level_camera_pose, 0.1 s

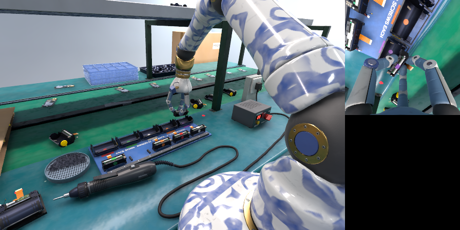R 34 339 729, -8 100 -5, -58 0 81, 17, tips 0 -20 146, 11 9 145, -12 9 145. Base. Camera 399, 1 44 90, 100 -3 0
R509585432492600495442500581017t500500500i500500500m500500500 B500500500

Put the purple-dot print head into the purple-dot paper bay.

R508586432494599490441504581002t500506497i497496497m502495498
